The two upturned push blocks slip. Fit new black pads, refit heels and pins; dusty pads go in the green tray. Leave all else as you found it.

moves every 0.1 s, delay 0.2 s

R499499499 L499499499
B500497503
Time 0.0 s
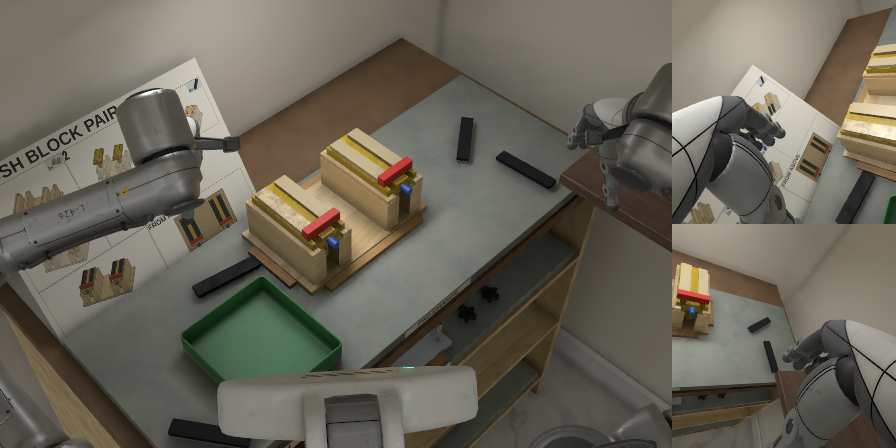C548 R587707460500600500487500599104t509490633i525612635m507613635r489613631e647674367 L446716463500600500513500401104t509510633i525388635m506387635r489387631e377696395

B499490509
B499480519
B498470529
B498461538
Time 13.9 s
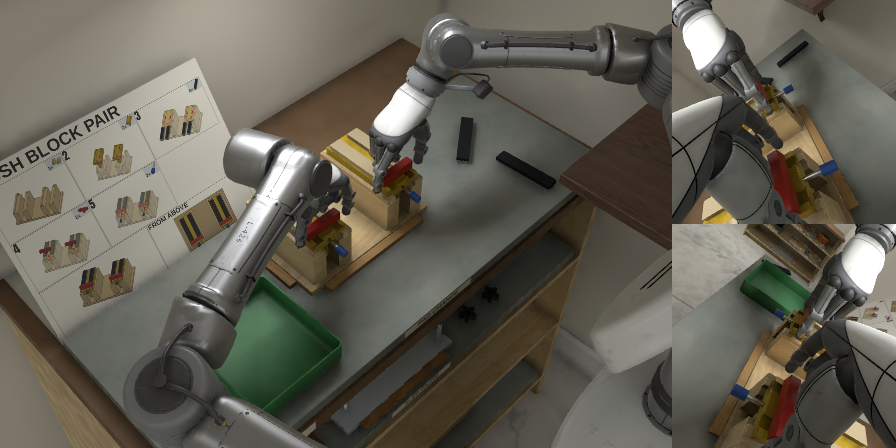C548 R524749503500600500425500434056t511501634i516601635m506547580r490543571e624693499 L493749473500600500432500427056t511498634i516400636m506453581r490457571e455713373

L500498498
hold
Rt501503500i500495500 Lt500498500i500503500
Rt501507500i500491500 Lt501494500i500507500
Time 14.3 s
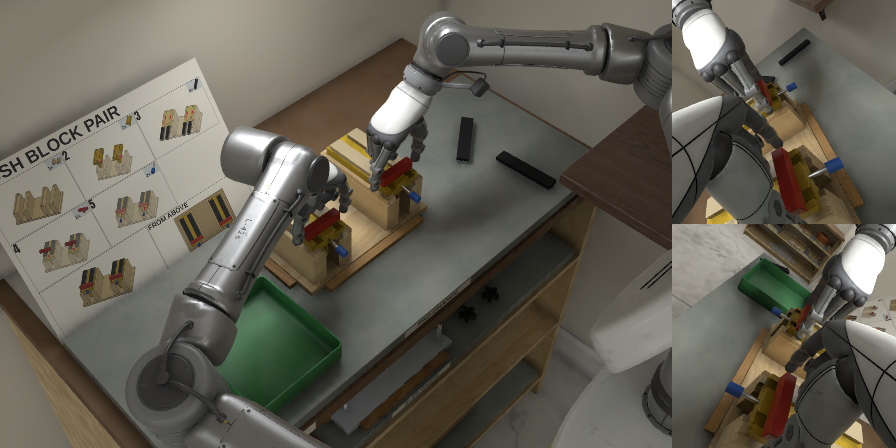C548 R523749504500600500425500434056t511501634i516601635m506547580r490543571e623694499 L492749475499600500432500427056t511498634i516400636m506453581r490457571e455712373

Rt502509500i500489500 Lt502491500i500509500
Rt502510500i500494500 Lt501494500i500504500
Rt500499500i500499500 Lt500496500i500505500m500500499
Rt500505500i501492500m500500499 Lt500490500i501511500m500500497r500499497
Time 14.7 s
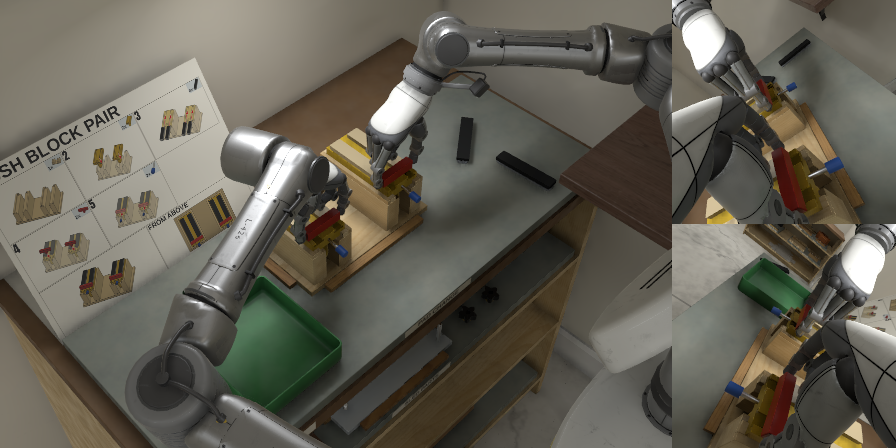C548 R523749504500600500425500434045t512508634i516592635m506547580r490543571e623694499 L492749475499600500432500427045t512492634i516407636m506453581r490457571e455712373

Rt500512500i501485500m501500497r500500497 Lt500483499i501518499m500500496r500500497
Rt501519499i501481499m501500496 Lt500483499r500500497
R500496499t501518499r500500497 L500496498t501482498i501518498m500500497r500500497
R500490499t501519499m500500497r500500497 L500490498t500482498m500500497r500500497
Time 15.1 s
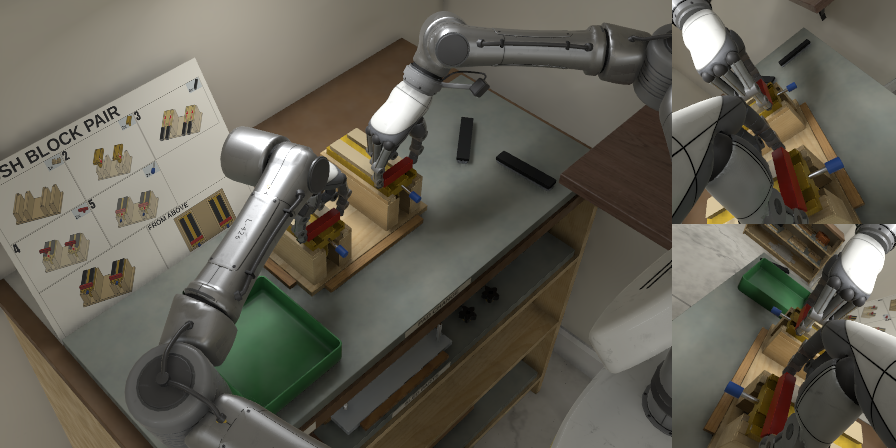C548 R523749504500600500425500434044t512508634i517590635m507547578r490543569e623694499 L492749475499600500432500427043t512490634i516409636m506453577r490456568e455712373

R500485499t501519499m500500497r500500497 L500485498t500483498m500500497r500500497
R501482498t501518499m500500497r500500497 L500482499t500483499m500500497r500500497
R502483497t501518499m500500497r500501497 L501483497t500483499m501500497r500499497
R503485495t501518499m500500497r500501497 L504485495t500482499m501500497r500499497
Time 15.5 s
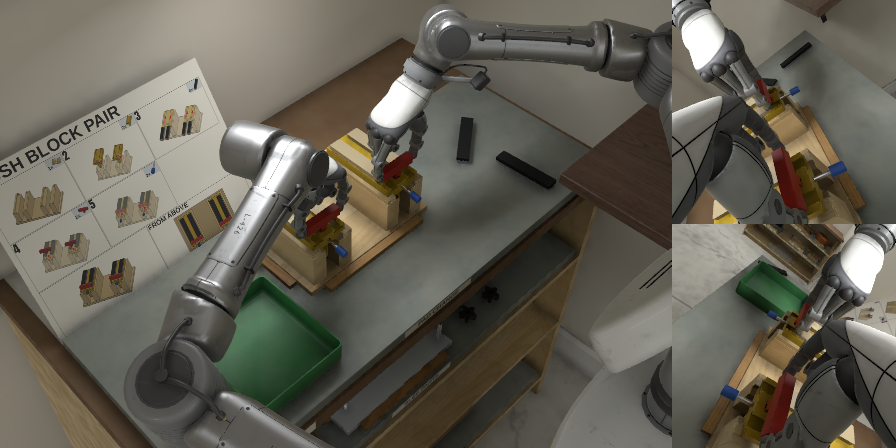C548 R523745504500600500425500434043t512509634i516590636m507547574r490543566e623693499 L492745474499600500432500427043t512490634i516409635m506453574r490456565e455711373

R510492487t501518499m500500497r500501497 L511492488t501482499m500500497e497494496
R520499478t501518499m500500497r500501498e522496497 L520499478t501482499i501516499m500499497r499499498
R530505469t501518499m500501497e530495496 L529505468t501482499
R535506463t501518499r499502499e535495494 L534507462t501482499r499498499
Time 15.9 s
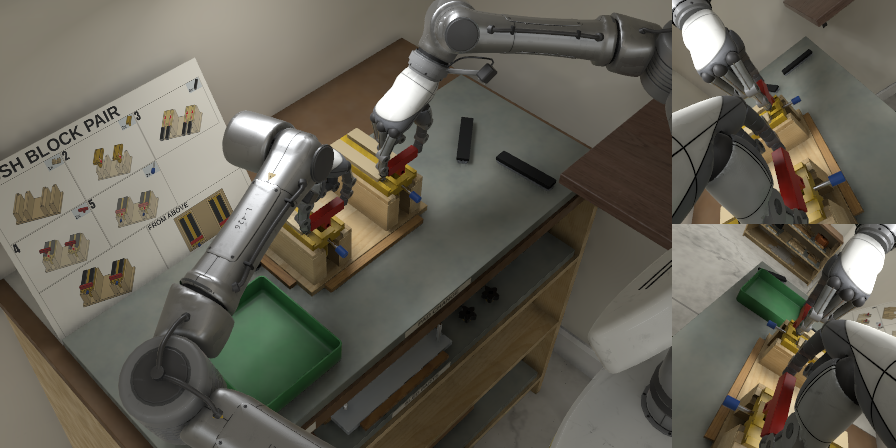C548 R525741501500600500425500434043t512509634i516590636m507547570r490544562e625690499 L495741472499600500432499427043t512490634i516410635m507453570r490455561e455708373

R534508464t501518499m500501499e533497493 L533508463t500482498m500499499
R528507472t500518498e526497493 L526507470t500483498r500499500
R518508482t500518498 L516508480t500483498
R509511492t500518499 L506512490t500483499i501518499
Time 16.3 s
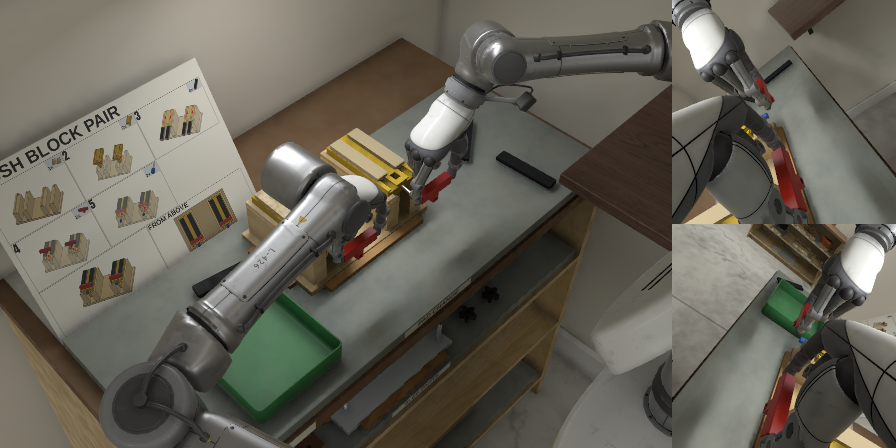C548 R537743489500600501424500434044t512509634i516590636m507548568r489546561e640688496 L507743459499600501432500427043t512490634i516409635m507452568r489453560e450709365

R502521499t500518499 L499521497t500483499
R498534502t500518499 L496534500t500483499
R497542502t500518499 L496542501t500482498i501517498
R497542502t500518499 L497543501t500482498
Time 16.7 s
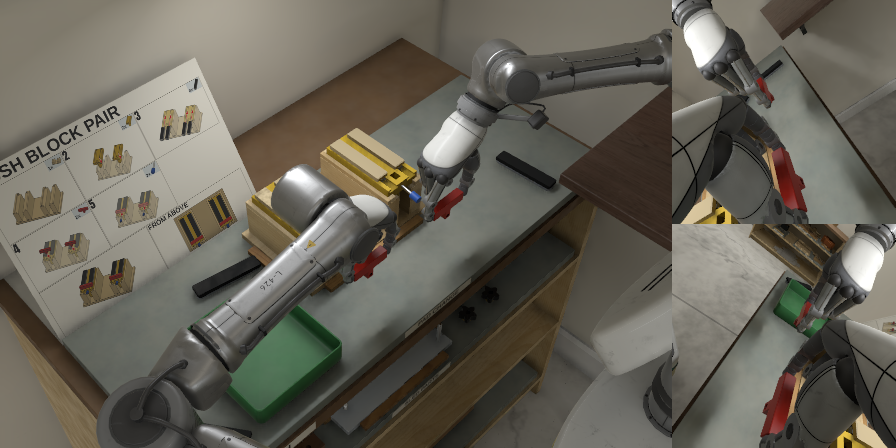C548 R542749485500600500424500434044t512509634i516590636m507548568r489546560e645689495 L510749454499600500432500427044t512490634i516410636m507451567r489453560e449713362

R499534501t500518499e492514504 L498535500t500482498
R500523499t500518499 L499523499t500482499
R500511499t500518499 L500511499t500482499
Rt500518499 L500504498t500482499
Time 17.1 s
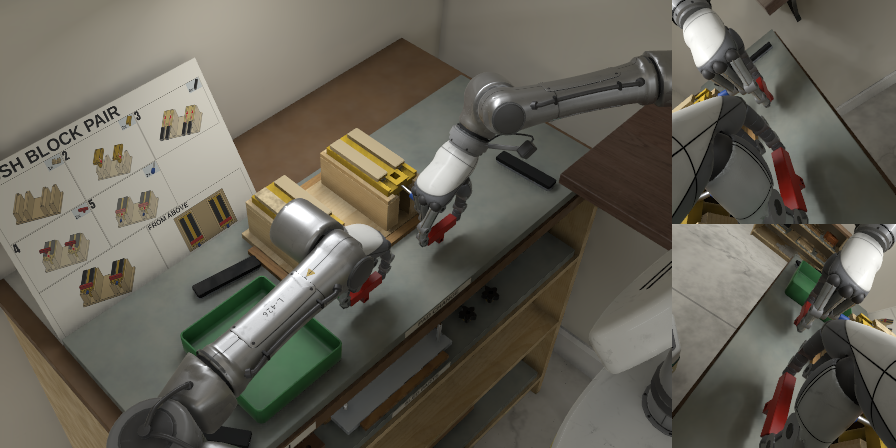C548 R541767487501600500425500434044t512509634i516590636m507548568r489546560e643696497 L509767456500600500432499427044t512490634i516410635m507451567r489453560e450723361

Rt500518499 Lt500482499
Rt500518499 Lt500482499
R500499498t500518499 L500499499t500482499
Rt500509500i501491500 Lt500491500i501508500
Rt500500499i500499500 Lt500500499i500500501
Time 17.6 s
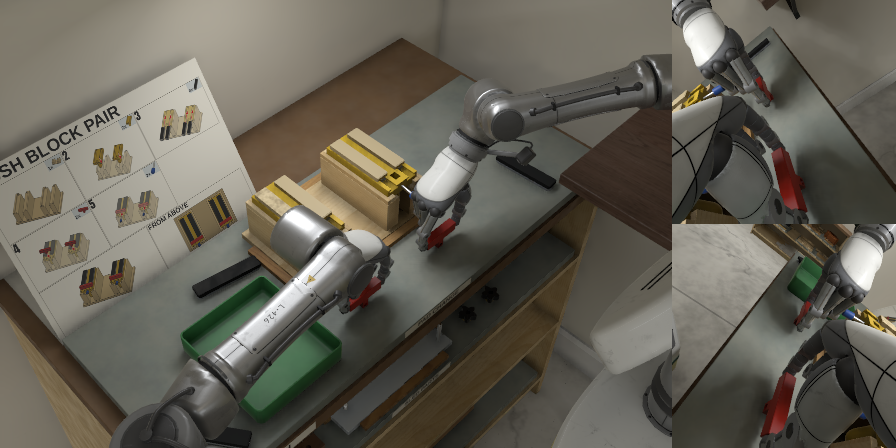C548 R541769486500600500425500434044t512509634i516590636m507548568r489546560e642697497 L509769455499600500432500427044t512490634i516410635m507451567r489453560e450725361

Rt500499500i500501500 Lt500501500i500499500
hold
Rt500500501i500501500 Lt500501500i500500499
Rt500499500i500501500 Li500499500
Rt499496500i500505500m500500501 Lt499504500i500495500m500500501
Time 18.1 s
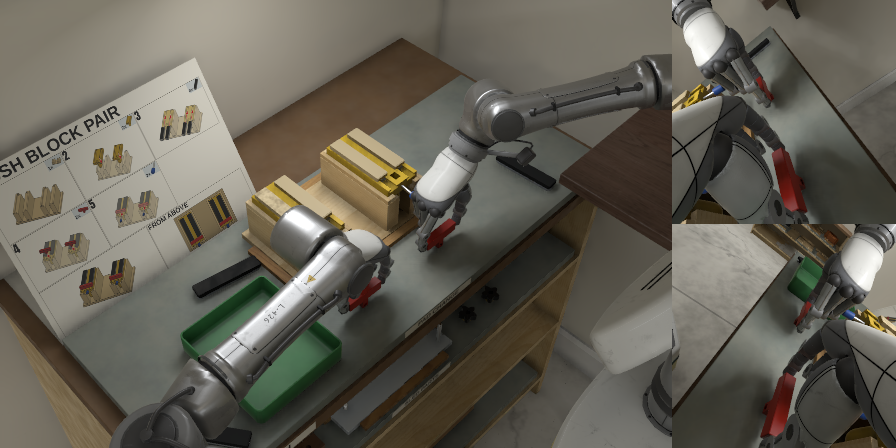C548 R541769486500600500425500434047t511507634i516591636m507548568r489546560e642697497 L509769455499600500432500427047t512493634i516408636m507451567r489453560e450725361

Rt499493500i500509500m500499506r500498505 Lt499507500i500491500m500501506r500502505
Rr501497507 Li500493500r500501505
Rt500498500m500500506r501497507 Lt500503500m500500506r500501506
Rm500500506r500499506 Lm500500506r500501506
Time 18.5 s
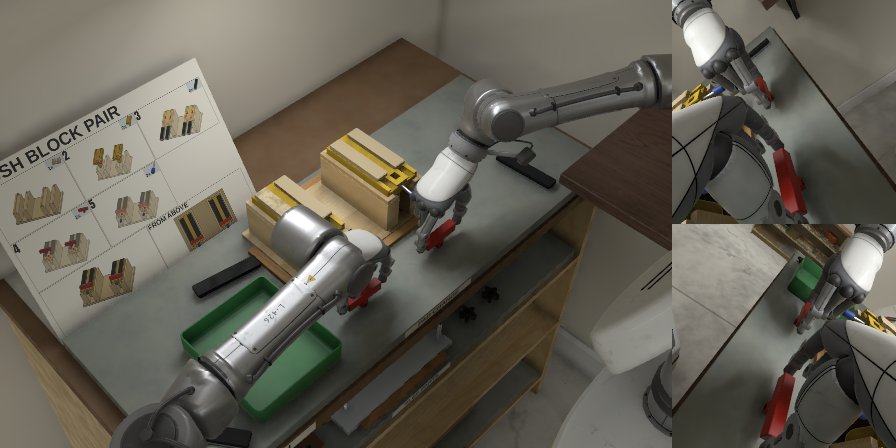C548 R541769486500600500425500434053t511503634i516597636m507548570r489546562e642697497 L509769455499600500432500427053t511496634i516403635m507452569r489454561e450725361

Rm500500506r500500504 Lt500499500m500501506
Lr501501504
hold
R500496499 L500496499
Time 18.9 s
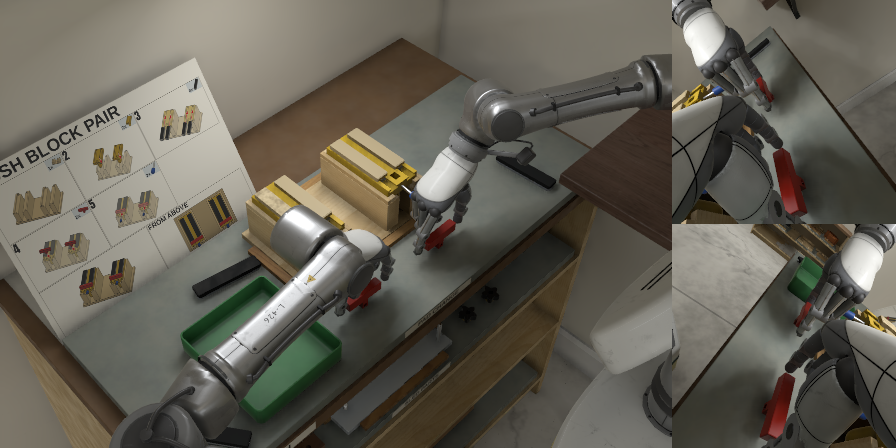C548 R541769486500600500425500434057t510501634i516601636m507547578r489543570e642697497 L509769455499600500432500427057t510499634i516399635m507452578r489456569e450725361

R500491499 L500491499
R500484499 L500484498
R500477498 L500477498
R500476498 L500476498
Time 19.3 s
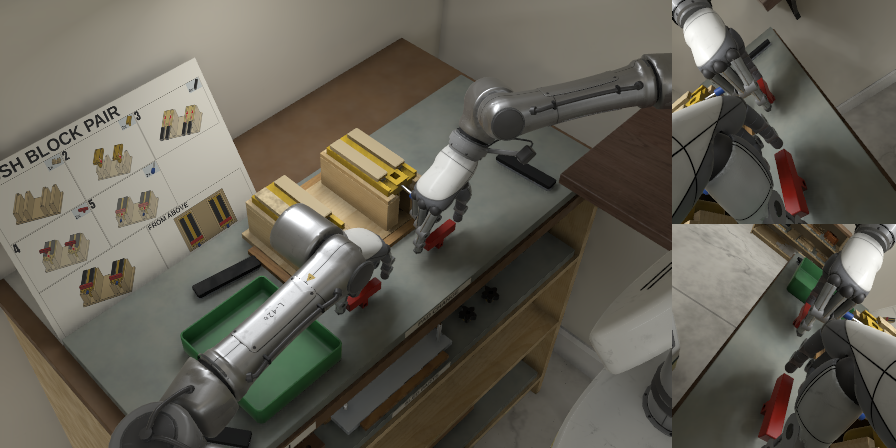C548 R541767487500600500425500434057t510501634i516601636m507547580r489543571e642696497 L509768456499600500432500427056t511498634i516399635m507453580r490456571e450724361

R500481498 L501481499
R500489499 L501489499
R500494499 L500494499m500500501
hold
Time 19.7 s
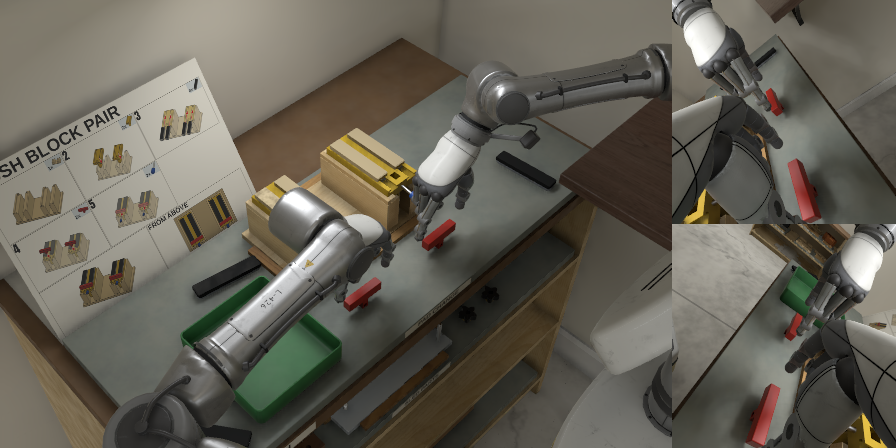C548 R541759486500600500424500434057t510501634i516601636m507547580r489543571e643693496 L509759455499600500432500427056t511498634i516399635m507453580r490456571e450720361

hold
hold
Lt500501500
Lt499503500i502497500m499499512
Lt499507500i506492500m498490533
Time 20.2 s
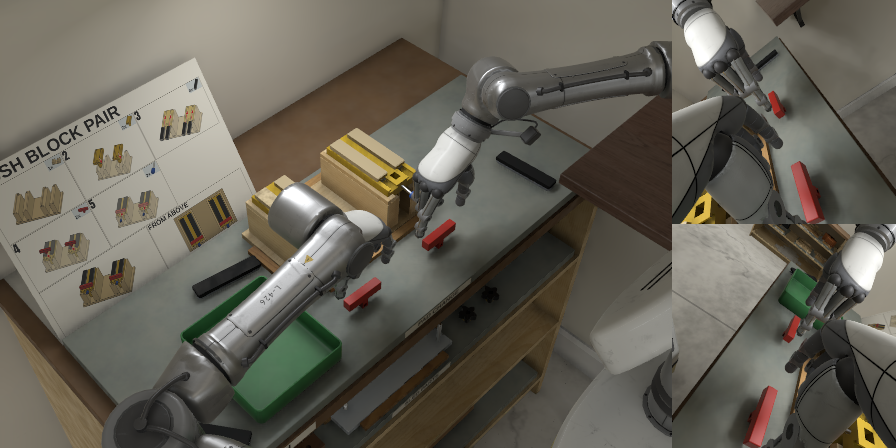C548 R541758486500600500425500434057t510501634i516601636m507547580r489543571e643693496 L509758455499600500432500427056t511498634i516399635m507453580r490456571e449719362

Lt499509499i507493500m499460549
Lt499508499i507494500m500444541
Li504496499m502449520
Lm501470503
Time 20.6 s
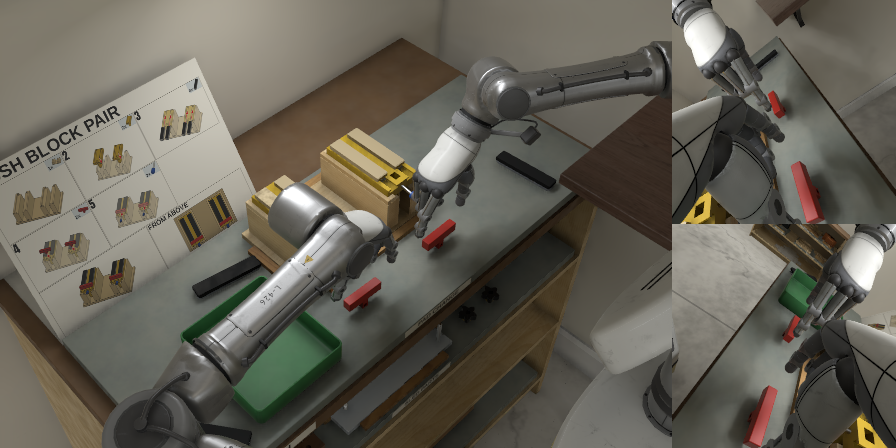C548 R541758486500600500425500434057t510501634i516601636m507547580r489543571e643693496 L509758455499600500432500427072t509505634i522392635m505442616r490456571e450719362

Lm501487499
hold
Rm499500501
Rt500498500i502504500m499500512
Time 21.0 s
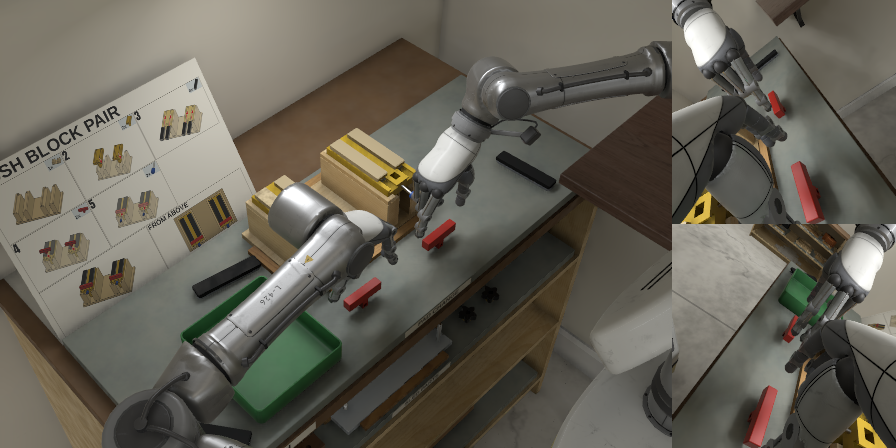C548 R541758486500600500425500434057t510501634i516601636m507547580r489543571e643693496 L509758455499600500432500427104t509510633i525392636m507388635r490456571e450719362

Rt499494500i506508500m498509534
Rt499490499i507509499m499540549
Rt499491499i507507499m500556541
Rm502548519
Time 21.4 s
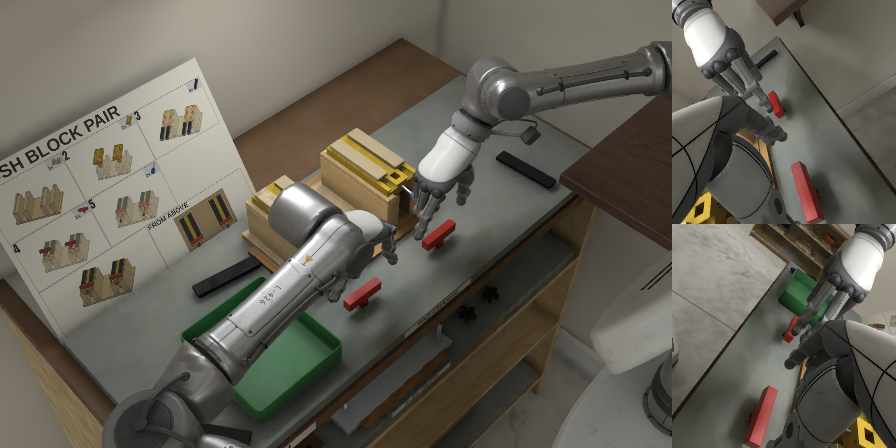C548 R541758486500600500425500434066t510497634i520607636m506551605r489543571e643693496 L509758455499600500432500427104t509510633i525392636m507387635r490456571e450719362

Rm502530503
Rm501514499
hold
Rt501504501i500497501m500498500 L500499499t501496501i500496499m500501500
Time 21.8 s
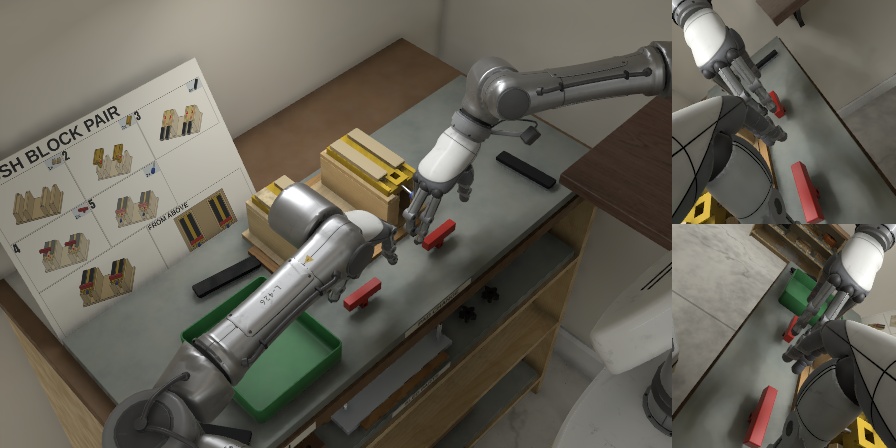C548 R541758486500600500425500434104t509490633i526612635m507609635r489543571e643693496 L509758455499600500432500427104t509510633i525392636m507387635r490456571e450719362

R496496501t501507501i500493501m500493500 L497495501t501493501i500500499m500505500
R490491505502500501500t501510500i500490500m500490500 L492489504501501501500t502490501i500504499m500508500
R481484511503499502500t502510500i500490500m500490500 L484480510503501502500t502490500i500508499m500510500
R474479516504499503500t502510500i500490499m500489500e476497505 L477473516504501504500t502490500i501509500m500510500
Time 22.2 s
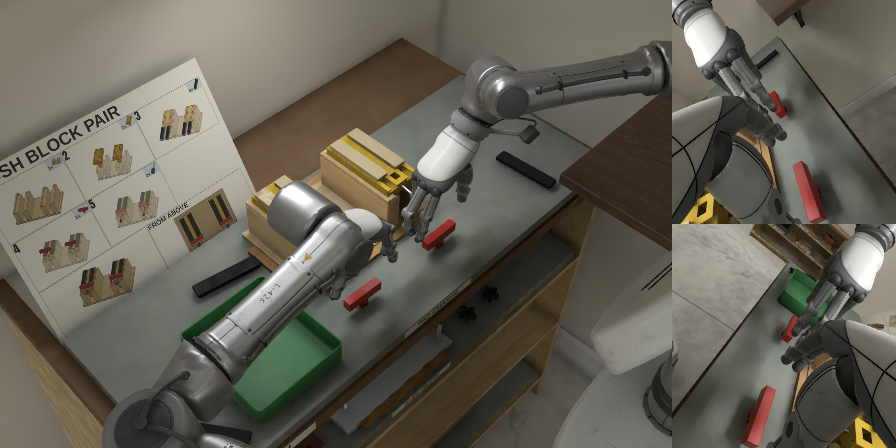C548 R541758487500600500425500434099t509493634i525609636m507609635r489543571e643693496 L508758456499600500432500427100t509506634i525391636m507389635r490456571e450719362

R468475521504499504500t502510500i500490500m500489500e472496505 L470470522505501505500t502490500i501509500m500511500
R464472523505499505500t502511500i500490500m500489500 L465472525505501505500t502490500i500510500m500511500
R462474524506499506500t502511500i500490500m500489500 L460479527505501505500t502489500i500511500m500511500
R460478525506499506500t502511500i500489500m500489500 L458485529505501505500t502490500i500511500m500511500
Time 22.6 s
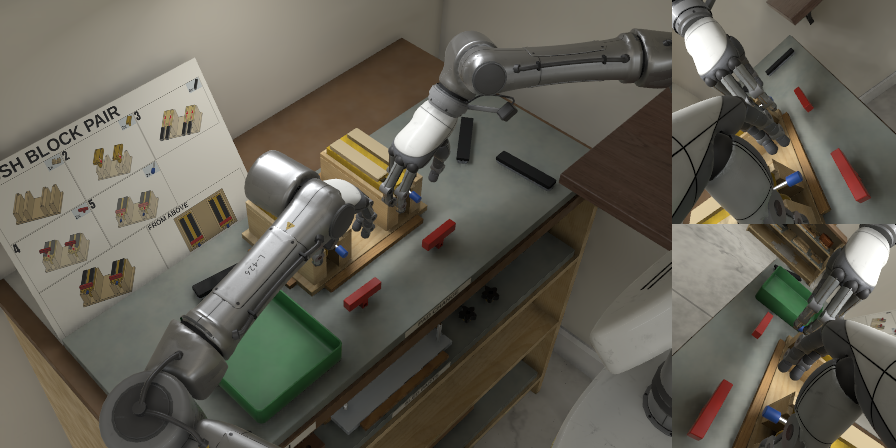C548 R529749495495600505426500433069t512508634i525593635m507593635r489543571e635691498 L498747464494600506431500428072t512492634i526404635m507404635r490456571e450712364

R458484527506499505500t502510500i500489500m500489500 L457492530505501505500t502490500i500511500m500511500
R457490527506499505500t501509500i500495500m500495500e457504501 L457496531506501506500t501491500i500511500m500511500
R456496528507499505500t500502500i500496500m500495500e455505499 L456499531506501506500t500499500i500502500m500501500
R457502527507499506500t500502500i500497500e455510498 L456500530506501505500t500503500i500501500m500501500
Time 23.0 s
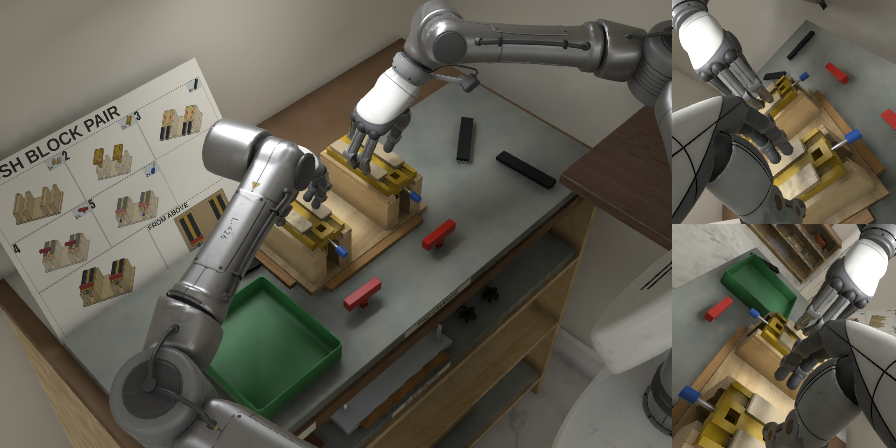C548 R512741506488599512427500432042t514521634i525580635m507579635r489543571e621692499 L480742477488599512429500429045t514479634i526418635m507418635r490456571e453708369

R461505524506499505500t499500500i500499500m500499500e457511496 L460500528505501505500t500501500i500502500m500502500
R467507521505499504500t500507499i500497499m500497499r500500499 L465501524504500505500i500501500m500501500
R479512513504500503500t500501500i500499500m500500501r500500501 L477507516503500504500t501491499i499504499m500503499r500500499
R492518504t500502500i500499500m500499500r500500501 L489515506t500498500i500502500m500502500r499500500
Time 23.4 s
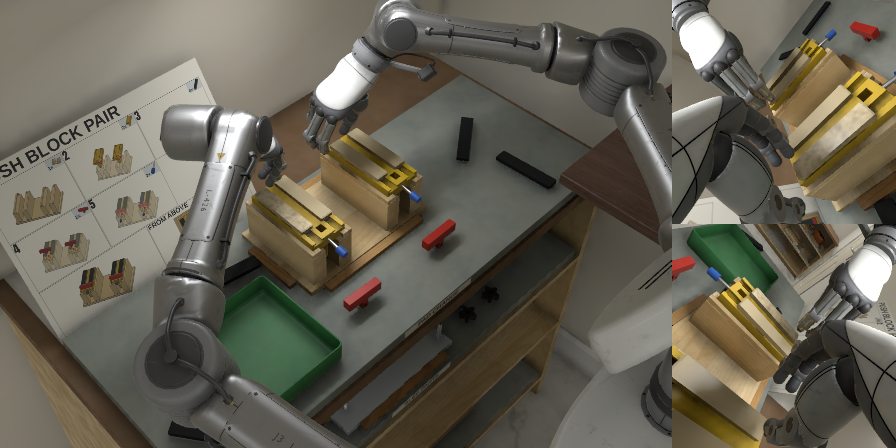C548 R494742518482597519428500431037t514524634i525577635m507576635r489543571e604695498 L463742490482597519428500431041t514479634i526422635m507422635r490456571e458707378

R505514494t500498501m500501501r500500501 L502515495502500502500t500499500i500501500m500501500
R513506485501500501500 L511508486t500495499i500503499m500503499r500500499
R522500476m500501500 L520501477t500501500i500499500m500500501r500501500e484504477
R528499470e533494504 L528499470t500495500i500502500m500503500r500500499e482503474
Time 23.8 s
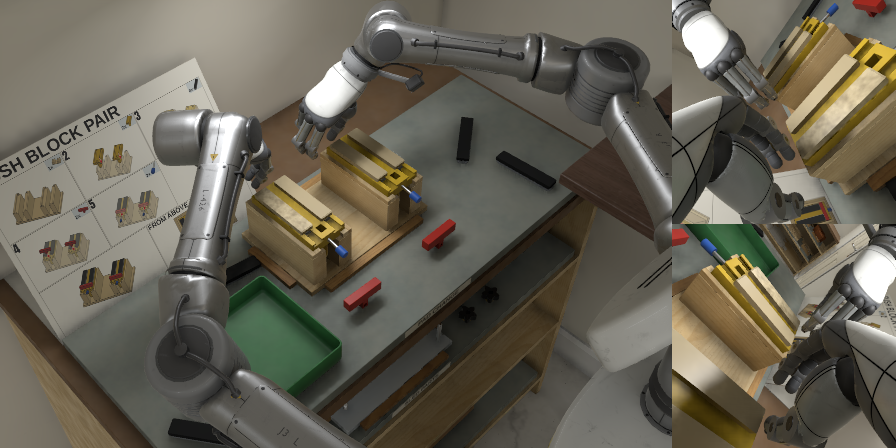C548 R492748519480596521428500431034t514526634i525576635m507576636r489543572e599699498 L459747492480596521428500431035t514475634i525424635m507423635r489456571e460709381

R531499467e533493503 L531499466t500503501i500498501m500499501r500500501
R530500468e531493501 L531500467
R524500474 L525500473i500499500
R517500482 L518501481t500501500
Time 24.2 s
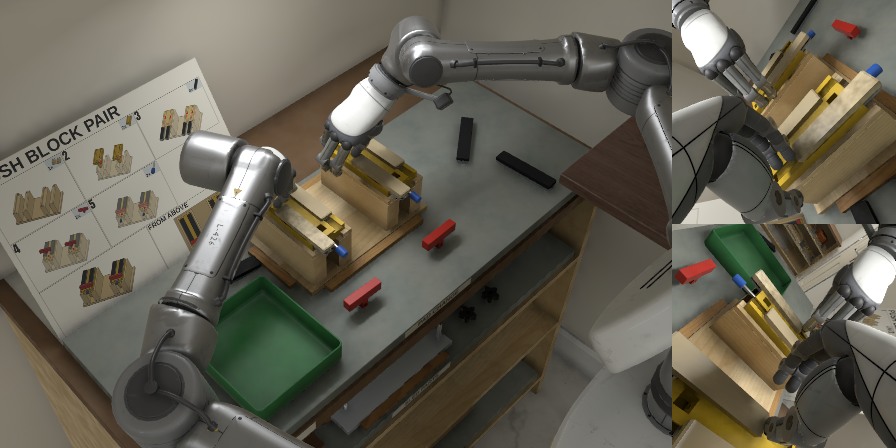C548 R503748508479595522428500431035t514525634i525576635m507576635r489543572e614696500 L470747481478595522428500431032t515473634i525425635m507425635r489456571e453711369

R509494490 L509495489499500499500
R505487494499500499500 L505489495
R510486493496500496500 L506488495498500497500
R519492489493500493500 L513491491496500495500
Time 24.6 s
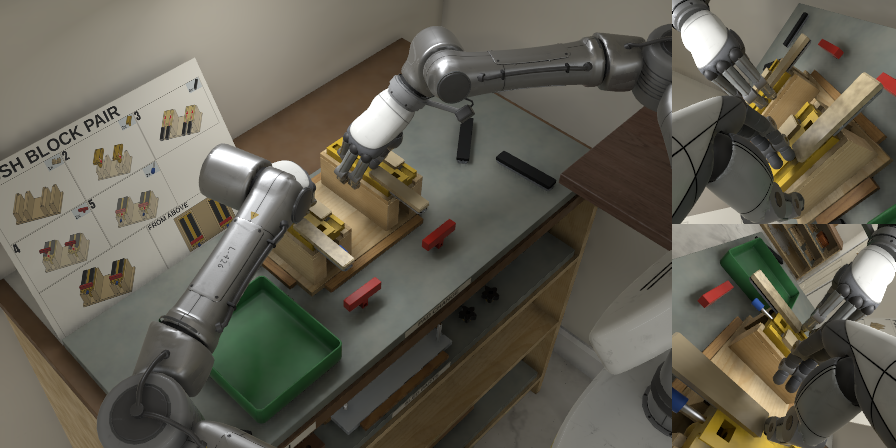C548 R509747502479595522428500431035t514525634i525576635m507576635r489543572e622694499 L476746474479595522428500430034t514475634i525424635m507424636r489456571e449712363

R528497484490500491500 L522496486493500493500
R535499481488499489500 L529499482491500492500
R534503481488499489500e509498499 L533501480490500490500
R529509482490500490500e508499499 L534502480489500490500
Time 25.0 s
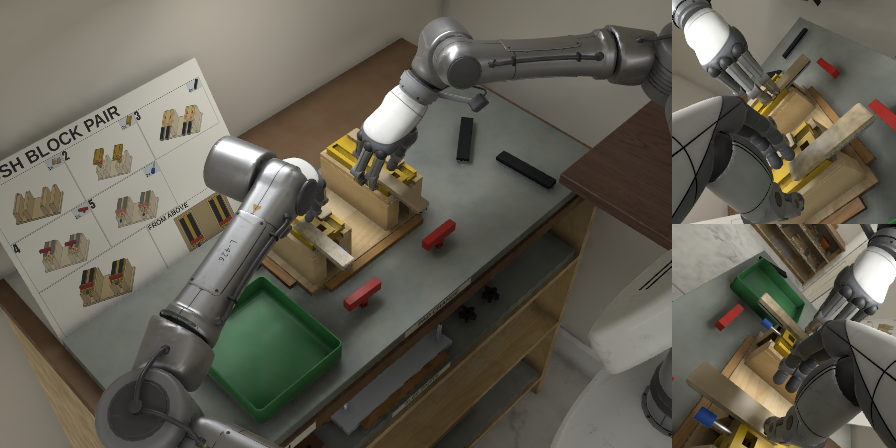C548 R516744498487598514428500431035t514525634i525576635m507576635r489543572e626692499 L481743471485597517428500430035t514475634i525424635m507424636r489456571e450710363

R519513486494500493500 L528506482491500491500
R511514490 L521511485494500494500
R504509495 L513513489497500497500
R501503497 L508512492
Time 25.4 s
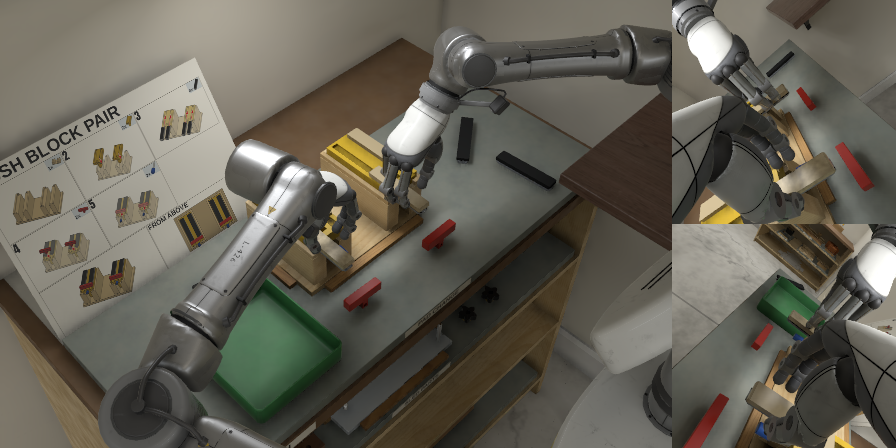C548 R529748490500600500428500430035t514525634i525576635m507576635r489543572e631691498 L496746462498600502428500430035t514475634i525424635m507424636r489456571e450710364

L503508495
L501503497
hold
hold
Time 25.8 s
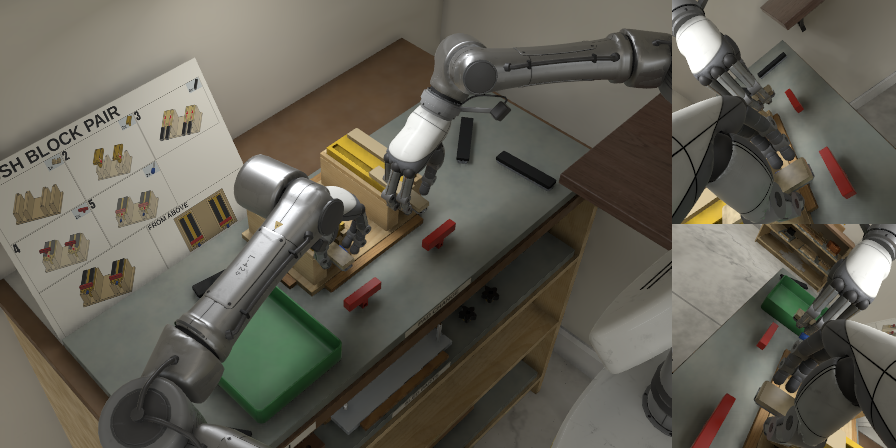C548 R529750490500600500428500430035t514525634i525576635m507576635r489543572e631692498 L499750460500600500428500430035t514475634i525424635m507424636r489456571e450714363

Rt501504500i500498500m500497500 Lt500497500i500502500m500503500
Rt501507500i500495500m500494500 Lt501494500i500505500m500507500
Rt502510500i500492500m500491500 Lt501491500i500509500m500510499
Rt501505500i500491500m500495500 Lt501496500i500509500m500506499
Rt501504500i500496500m500495500 Lt500499500i500504500m500502500
Rt501507498i500499499m500497498r500500499 Lt500497499i500500499m500502499
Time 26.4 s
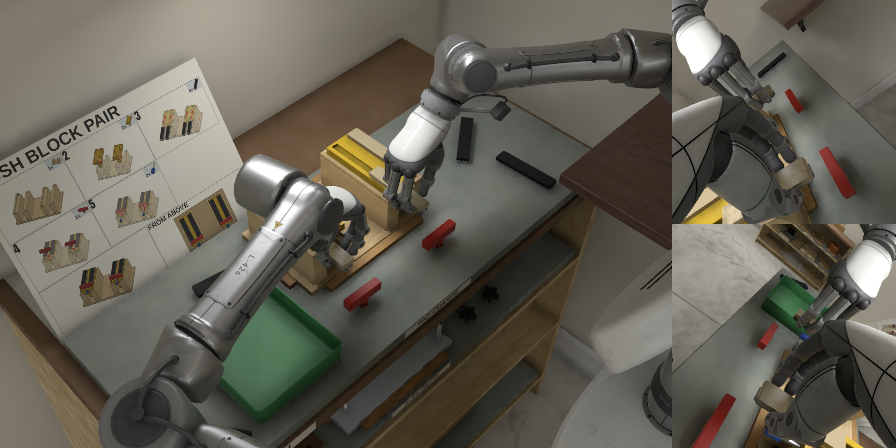C548 R529750490500600500428500430024t515531634i525571635m507571635r489543572e631692498 L499750460500600500428500430024t515469634i525429635m507430636r489456571e450714363

Rt502516495i499496498m500494497r500500497 Lt501487497i499503499m500506498r500500498
Rt502524492i498491497m499490496 Lt502479493i499508497m499510496r500500497
R502499497t502522492i498489497m499489496r500500497 L502499497t502477492i499511497m499511495r500500497
R507499492t502521493m499488496r500500497 L507499492t502478492m499512495r500500497
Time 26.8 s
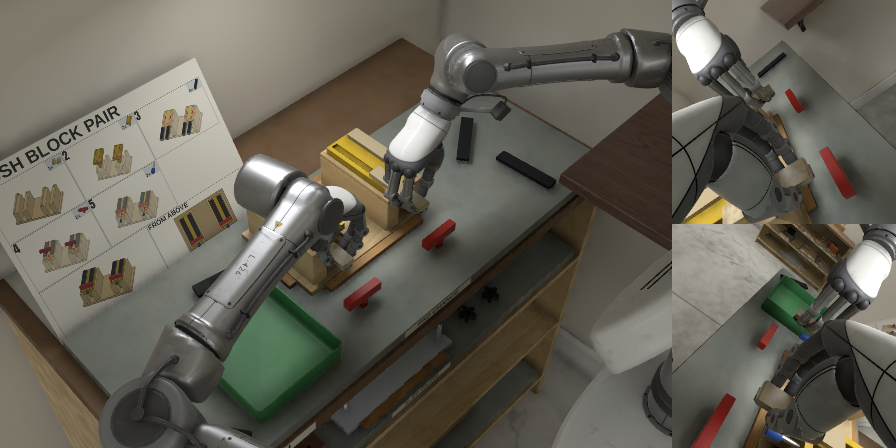C548 R529750490500600500428500430020t516533634i526570635m507569635r489543570e631692498 L499750460500600500428500430021t515468634i525431635m507432635r489456571e450714363

R513499485t502521492m500488495r500500497 L513499485t502479493r500500497
R520499478t502521492r500500497 L519499478t502479493r500500497
R520497475t502521492r500501497 L519498475t502479493r500499497e495499489
R511495475t502521493r500501497 L511497476t502479493r500499497
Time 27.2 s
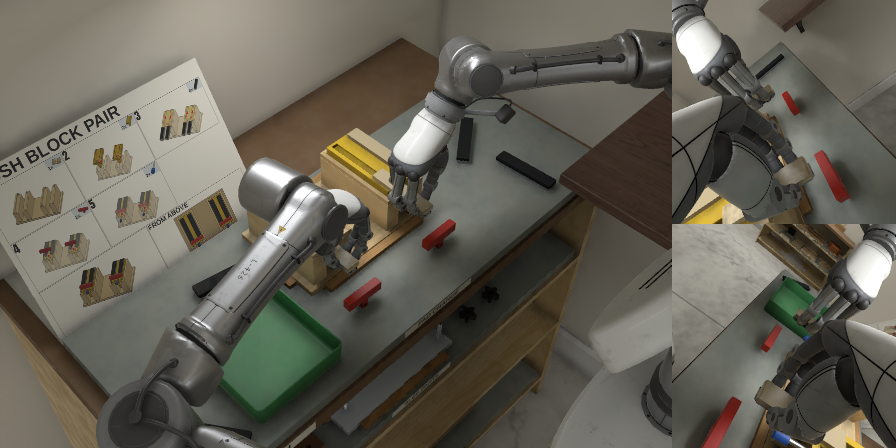C548 R532750487500600500428500430019t516534634i525569635m507569635r489543566e634691498 L501750458500600500428500430019t516467634i526432635m507432635r489456567e449714362

R496491475t502521493r500501497 L496495477t502479493r500499497
R480486472t502521493e481493503 L478496475t502479493r500499497
R469482468t501521493r500501498 L466500472t502479493
R464484464t501521493 L461508470t502479493r500499498
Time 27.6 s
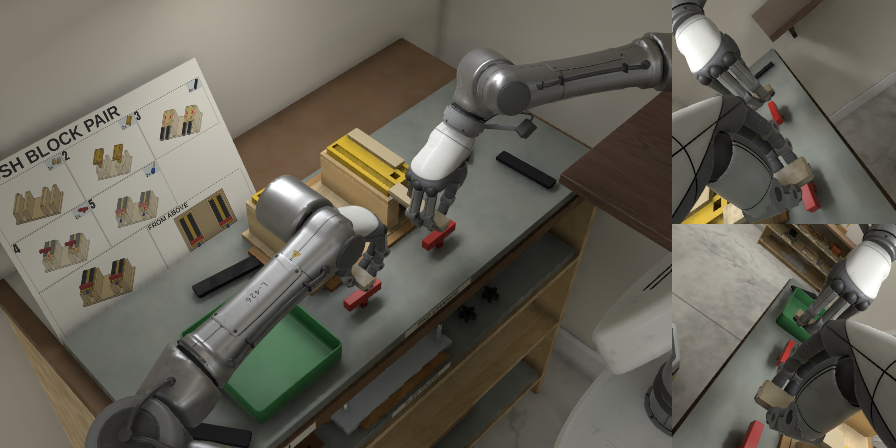C548 R537749479500600501428500430019t516534634i525569635m507569635r489544563e639690497 L507749449499600501428500430019t516467634i526432635m507432635r489455563e446713355

R463490462t501521493r500501499 L460517470500499500500t502479493r500499499
R463497462t501521493r500501499 L461523472t502479493
R464503463t501521493e455502501 L463525473t502479493
R466509466t501521493e457503499 L463526473500499501500t502479493i498511496
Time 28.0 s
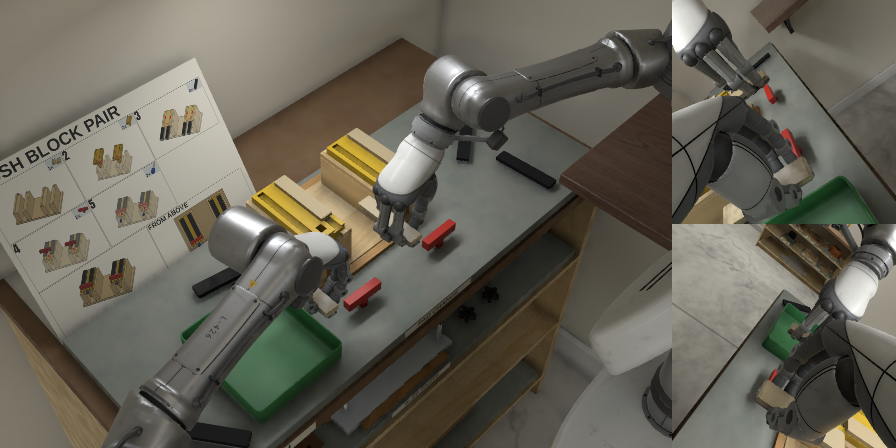C548 R523743464501600500428501430019t516534634i525569635m507569635r489546561e624687498 L491752437500600501429500430019t516467634i526432635m507432635r489454560e442715339

R471510471t501521493e463505498 L464526473t502479493
R480508479t501521493e473506498 L468525475t502479493
R488504487t501521493 L475523481t502479493
Rt501521493 L486519489t502479493
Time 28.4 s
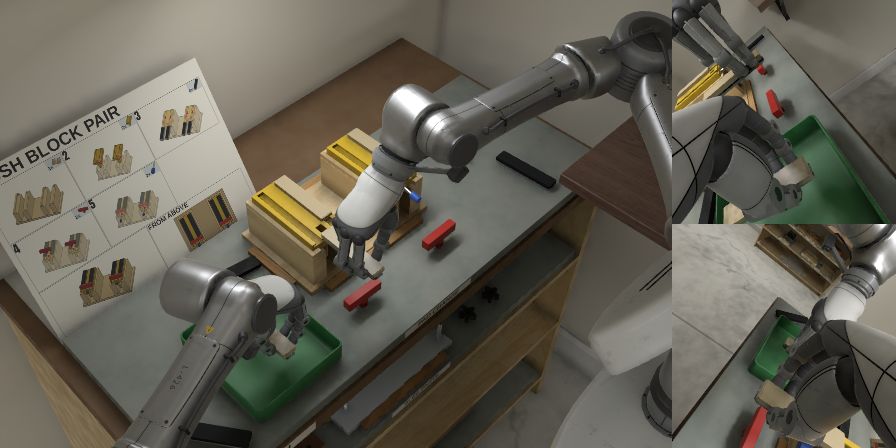C548 R509746450501600500428501430019t516534634i525569635m507569635r489546560e607688498 L475763426499600502430500429019t516467634i526432635m507432635r489454560e441719324

Rt501521493 L495514496t502479493
Rt501521493 Lt502479493
Rt501521493 Lt501479493
R501499499t501521493 Lt501479493i498511497
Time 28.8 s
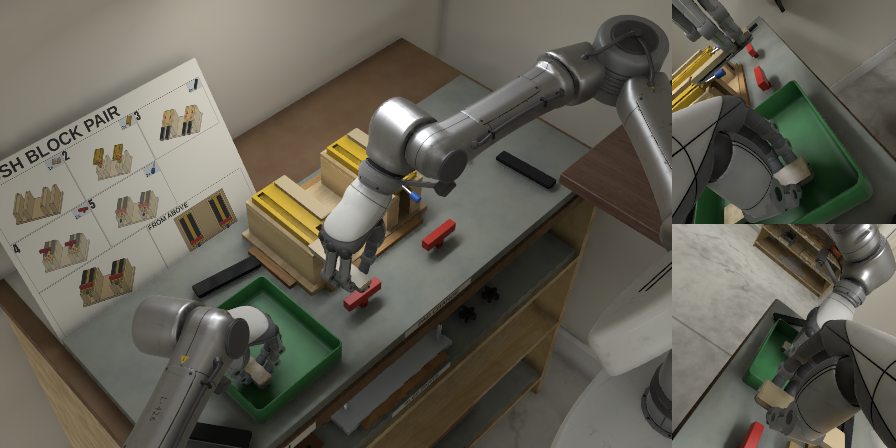C548 R505747447501600500428501430019t516534634i525569635m507569635r489546560e603689498 L468771421499600501430500429019t516467634i526432635m507432635r489454560e441722317

Rt501521493 Lt501479493
Rt501521493 Lt501479493
Rt501521493 Lt501479493
R502500500t501521493 L502499500t501479493
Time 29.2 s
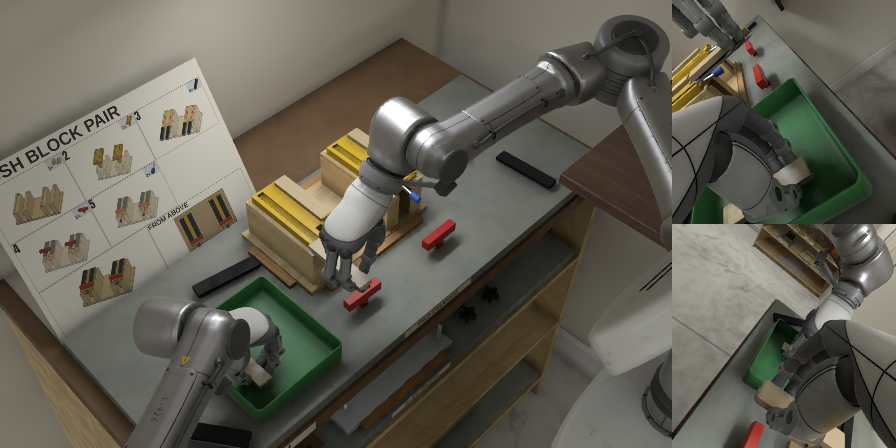C548 R505747447500600500428500430019t516534634i525569635m507569635r489546560e603689498 L468772421499600501430500429019t516467634i525432635m507432635r489454560e441722317

Rt501521493 L502499501t501479493
Rt501521493 Lt501479493
Rt501521493 Lt501479493
Rt501521493 L501499499t501479493
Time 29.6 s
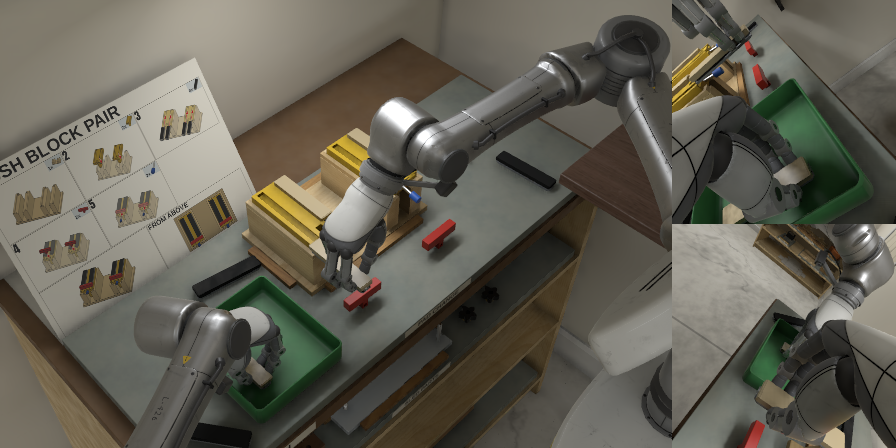C548 R505747447500600500428500430019t516534634i525569635m507569635r489546560e603689498 L468772421499600501430500429019t516467634i525432635m507432635r489454560e441723318

Rt501521493 Lt501482494i499510497m500510496
Rt501521493 Lt500492498i499504499m500504499
Rt501521493i499489497 Lt500501500i500499500m499500500
Rt500521493 L501498500m499499500
Rt500521493 L501497500i500499500
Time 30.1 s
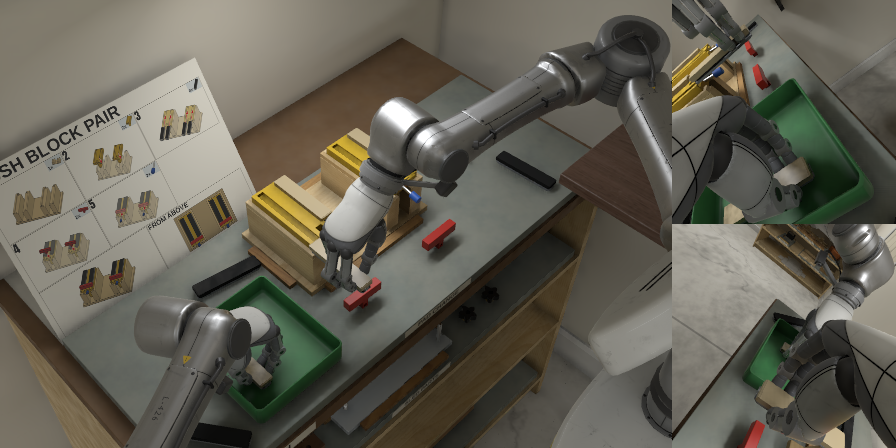C548 R505747447500600500428500430019t516534634i525569635m507569635r489546560e603689498 L468772421499600501430500429020t516468634i525432635m507432636r489454560e441723318

Rt500521493 L501491499t500500499i500499500m500499500
Rt500521493 L501483500t500502500i500498500m500498500
Rt500521493 L502476509501500501500t499506500i500494500m501494500r500501502
Rt500521493 L504473521502500501500r500501506e498487522
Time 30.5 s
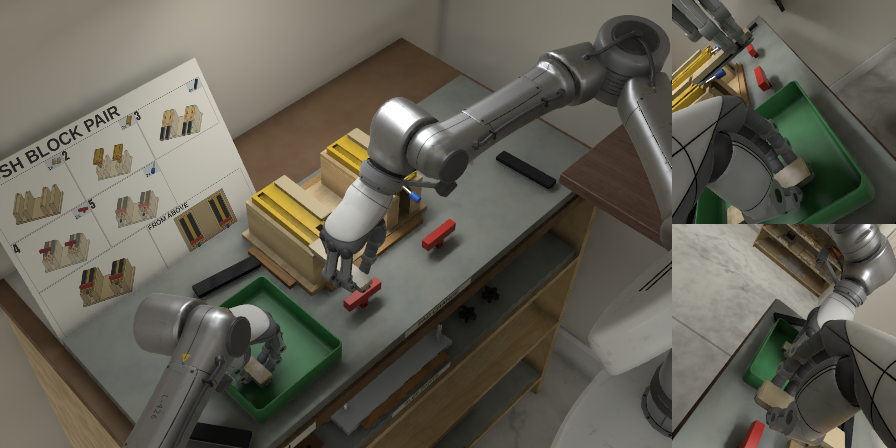C548 R505747447500600500428500430019t516534634i526569635m507569635r489546560e603689498 L468770421499600501430500429023t515469634i525430635m506430636r489454560e441722318

Rt500521493 L505473536502500502500r500503507e500490537
Rt500521493 L506474546503500503500t500501500r500502507e502491545
R497499497t500521493 L507476552504500504500r500501505e505493550
R492500491t500521493 L507477552504500504500
